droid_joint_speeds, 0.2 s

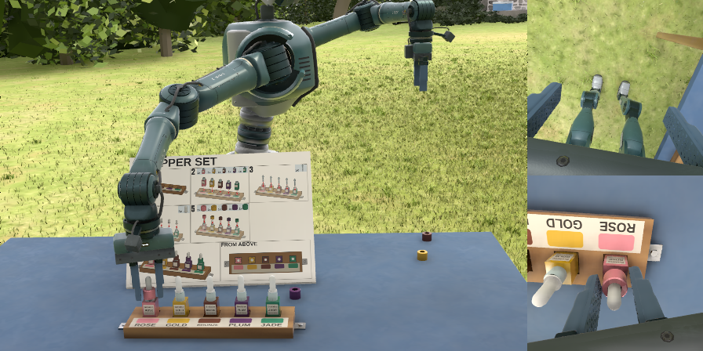R joints 106 133 -124 40 -79 68 -18, -163 -745 68, 1 0 -100, -96 -29 -1, 31. L joints 108 23 -95 91 -73 92 -112, 461 62 350, 0 0 -100, 0 -100 0, 110. Torso joints 477. Base. Camera 187 -1943 612, -9 96 -25, 100 8 -4

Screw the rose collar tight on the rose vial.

[-0.01, -0.02, -0.01, 0.00, -0.01, 0.02, -0.64, 0.88, 0.00, 0.00, 0.00, 0.00, 0.00, 0.00, 0.00, 0.00, 0.000, 0.000, 0.000, 0.00]
